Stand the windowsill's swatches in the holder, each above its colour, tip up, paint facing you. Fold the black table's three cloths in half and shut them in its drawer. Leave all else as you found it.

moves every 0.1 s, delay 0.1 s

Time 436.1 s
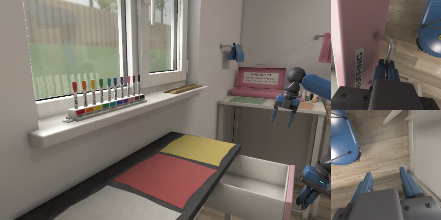C513 R632575513485599509414483549061e715542489 L612619422469593518581536454010e694532376

L511501495
hold
hold
L501499500500500500500
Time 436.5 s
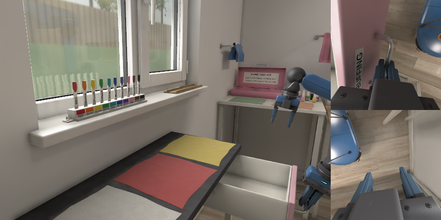C513 R632575513485599509414483549061e715542489 L613619422469593518581536454010e695532375

hold
hold
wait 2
L500500500
hold
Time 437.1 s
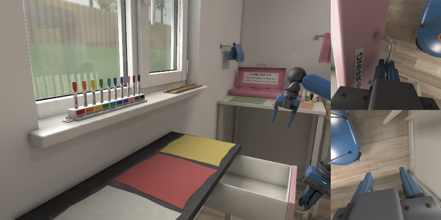C513 R633575513485599509414483549061e715542489 L613619422469593518581536454010e695532376

hold
hold
L500500500500500500518
hold
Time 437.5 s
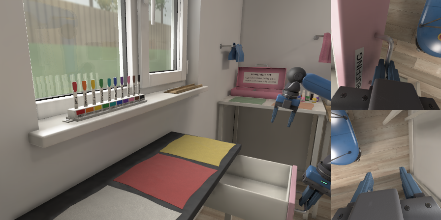C513 R633575513485599509414483549061e715542489 L613619422469594517581535454010e695532376

hold
hold
hold
hold
L504494498499501499500
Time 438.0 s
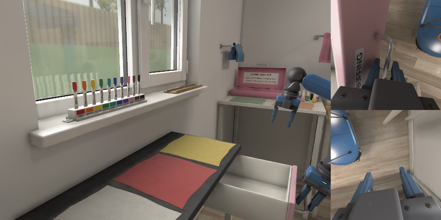C513 R633575513485599509414483549061e715542489 L613620422469593518581536454028e695532376

L508487497
L508479497
L505474497
L504471498
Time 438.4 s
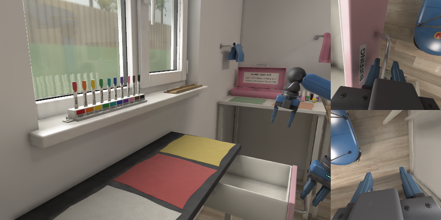C513 R633575513485599509414483549061e715542489 L616611420470594517581535453028e699529373

L504471498
L503471499
R499500501 L501471501500500499507
R496500504 L496472509
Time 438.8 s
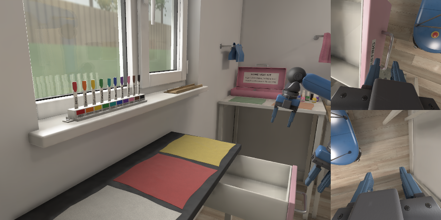C513 R633575513485599509414483549061e715542489 L618598420470594517581534453028e702527370

R493501508499500499500 L491475517499500499517
R489501512499500498500 L484479526498500498500
R486502515499500498500 L478482534498500497523
R485502516 L476483538499500496500
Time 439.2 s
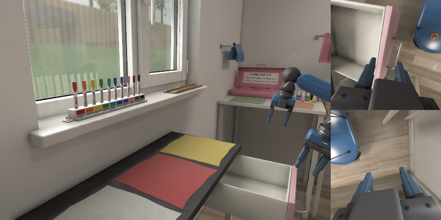C513 R628576518487599507414485549061e708542491 L611588431473595515582531452055e689533372

R485502516499500498500 L477484540499500496500
R485502517499500498500 L479489541498500496500
R485502517499500498497 L481493543497500496500
R484502517499501498500 L481496544497500495500
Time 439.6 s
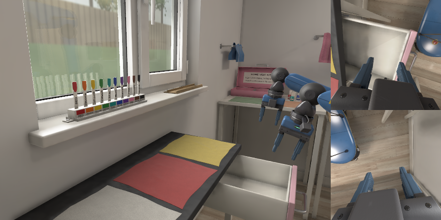C513 R621577526490599506414489549061e699540495 L601583449479597512584524452055e669541386

R484502518499501498500 L482498544498501495500
R484502518499500498500 L482498544498501495500
R484502518499500499496 L482498545497500495500
R484501518499500499500 L483498545498500496500
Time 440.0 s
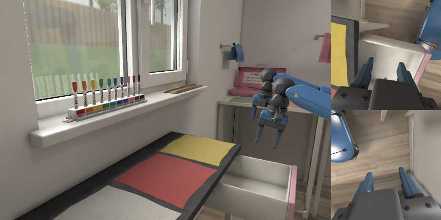C513 R614578534493600504414492550057e689538500 L593582469487599507585515450055e651541405

R484501518499500498500 L483498545498500496500
R484502517499500498500 L482498545498500495500
R484502517499500498500 L482498544498501495500
R484502517499500498500 L483498542498500496500
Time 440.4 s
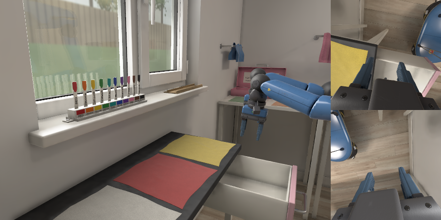C513 R607579542497600502414496550057e680534506 L585582489494600504586507449055e637534424

R485501516 L484498541498500496500
R487501514499500499500 L486498536498500496500
R490501512499501499500 L489498529498500497500
R493500508 L492499520
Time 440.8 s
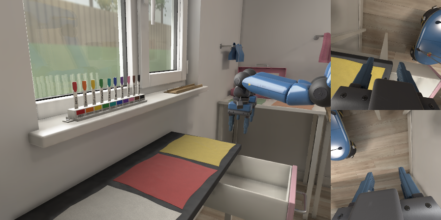C513 R601580548499600500414499551057e672529511 L579581505500600500586500449055e626522441

R495500505500500499500 L494499513500500499500
R497500503 L497499508
R498499502 L498499505
L499499503
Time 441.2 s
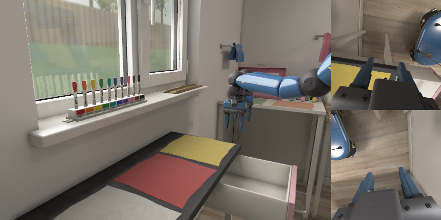C513 R599580550500600500414500551057e670527512 L577581510501600500586499449055e623518445

R500500500
hold
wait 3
B501503500
B503510500
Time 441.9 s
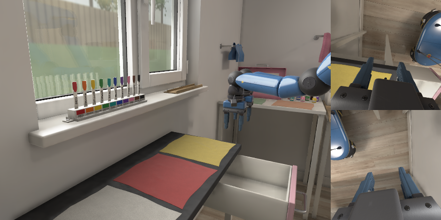C513 R599580550500600500414500551057e669527512 L577581510501600500586499449055e623518445

L500500499 B507522500
B511533500
B515543500
B518551500
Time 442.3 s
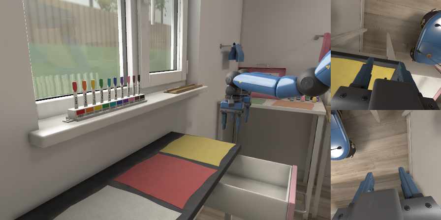C513 R591580543500600500414500551057e659527503 L569580503500600499586499449055e613518436

B520557500
B520559500
B520559500
B520558500
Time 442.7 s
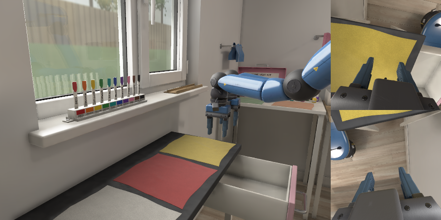C513 R570580524500600500414500551057e638527484 L548581484501600500586499449055e592518418

B519555500
B517549500
B514542500
B511533500
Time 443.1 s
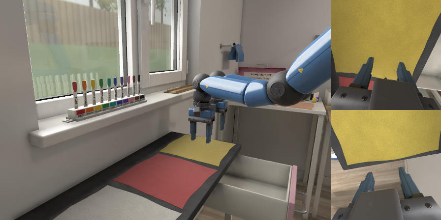C513 R551580507500600500414500551057e620527469 L529581468501600500586499449055e574518402

B507522500
B504510500
hold
hold
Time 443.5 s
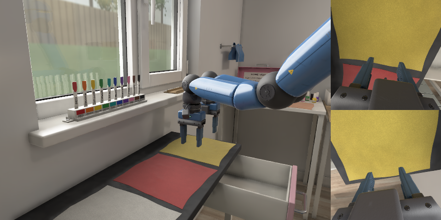C513 R544580501500600500414500551057e615527465 L522581462501600500586499449055e569518398

hold
hold
hold
hold
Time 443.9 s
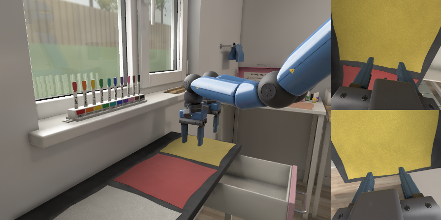C513 R545580503500600500414500551057e616527465 L523581463501600500586499449055e569518398

hold
hold
hold
R500501500 L500501500
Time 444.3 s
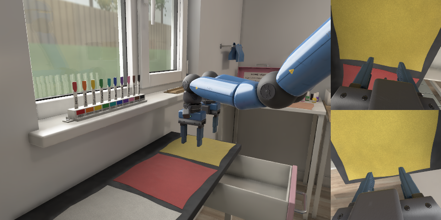C513 R545580502500600500414500551057e616527465 L523581462501600500586499449055e569518398

R500506499 L499506499
R499513499 L498512499
R499518499 L497517500
R499519499 L497518501500500501500
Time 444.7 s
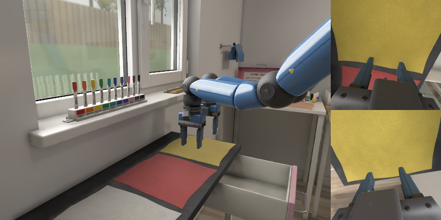C513 R545585502500600500414500551057e615527465 L522585462501600500586499449055e568517398

R500516499 L498515501
R500512499 L499512500
R500506499 L499506499
R500501500
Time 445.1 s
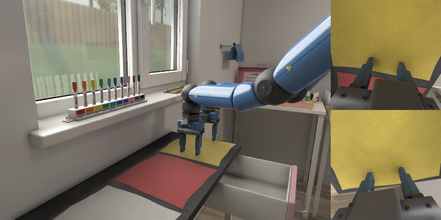C513 R545591502500600500414500551057e615527465 L521591462500600499586500449055e567516400

hold
hold
hold
R501501500 L500501500
R500502500 L500503500
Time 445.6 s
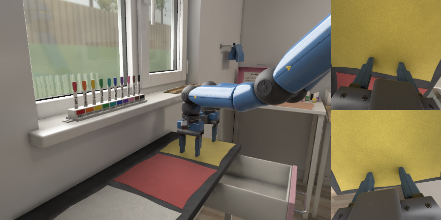C513 R545591502500600500414500551057e615527465 L521591462500600500586500449055e567516399

L500503500
R500501500 L500502500
L501502500
R501501499
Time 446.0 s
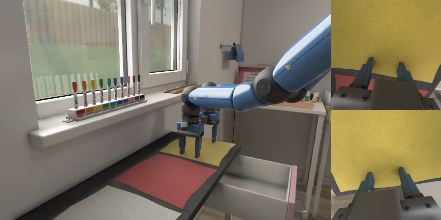C513 R545592502500600500414500551057e615527465 L521592462500600500586500449055e567515400

R500501499
R500501500 L500502500
R500501501 L500503500
R500501501500500500491 L501503499500500500490
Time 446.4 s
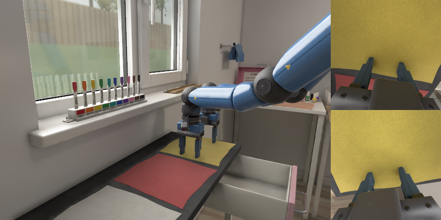C513 R545593502500600500414500551057e615527465 L521592462500600500586500449055e567515400

L501502500500500500490
R500501500
R500502500 L500503500
L500503499
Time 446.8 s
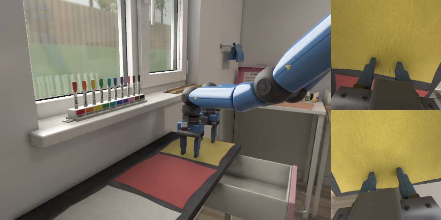C513 R545593502500600500414500551048e615527465 L521592462500600500586500449045e567515400

L500503499500500500503
R500502500500500500490 L500503500500500500495
R500502500500500500490
hold
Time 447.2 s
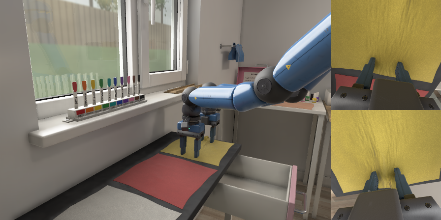C513 R545593502500600500414500551039e615527465 L521592462500600500586500449048e567515400

L500504499
R499502500500500500494 L500504500500500500490
L500503500500500500490
hold
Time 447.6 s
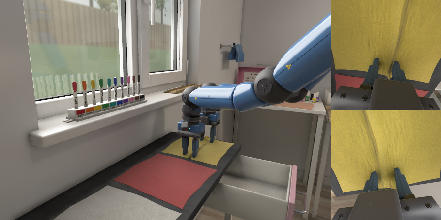C513 R545593502500600500414500551038e615527465 L521592462500600500586500449031e567515400

R500503500 L500503500500500500503
R500503500500500500492 L500503500500500500494
R500502500 L500503499500500500490
L500503499500500500490
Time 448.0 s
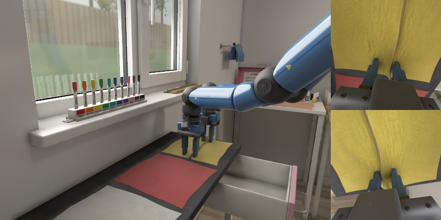C513 R545593502500600500414500551025e615527465 L521592462499600500586500449029e567515400

hold
R499502501500500500493 L499503500500500500494
hold
R500503500
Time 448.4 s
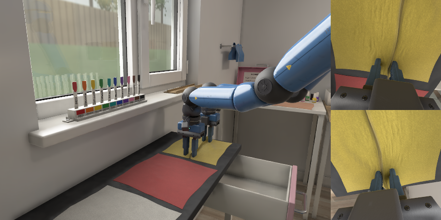C513 R545593502500600500414500551019e615527465 L521592462500600500586500449019e567515400

hold
R500502500500500500494 L500503500500500500493
hold
R499503501500500500493 L499503500500500500494
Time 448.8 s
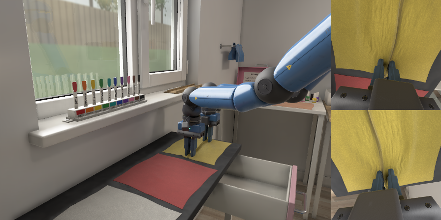C513 R545593501500600500414500551013e615527464 L522592462499600500586500449013e567515400

R499503501499500500493 L499503500500500500494
hold
R500502501500500500495
hold
